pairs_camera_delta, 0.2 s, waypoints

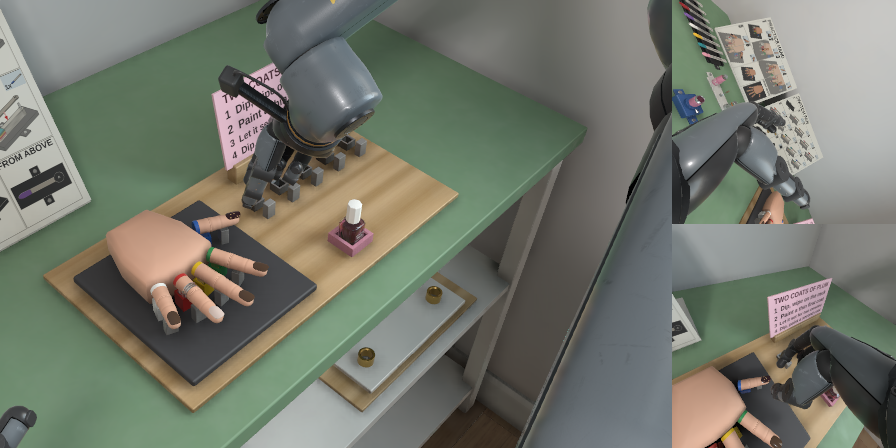R -93 -43 897, -47 72 52, 13 -52 84, 13, tips 16 26 123, 25 67 125, 6 44 75, -13 40 66. L -247 126 469, 2 -79 61, 98 -11 -17, 96, tips 17 13 122, 29 -106 123, 6 -107 125, -18 -107 121. Base. Camera 702, 8 -72 -69

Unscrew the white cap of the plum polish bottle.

R: position x=+27 y=-4 z=+2 rotation rx=-0.6 ry=+8.5 rz=+0.5 grip=-1 thumb thumb_x=-1 thumb_y=+0 thumb_z=+0 index index_x=+0 index_y=+0 index_z=+0 middle middle_x=+0 middle_y=+0 middle_z=+0 ring ring_x=+0 ring_y=+0 ring_z=+0 | L: position x=+0 y=+0 z=+0 | base forward=+0 left=+0 turn_left=+0.0
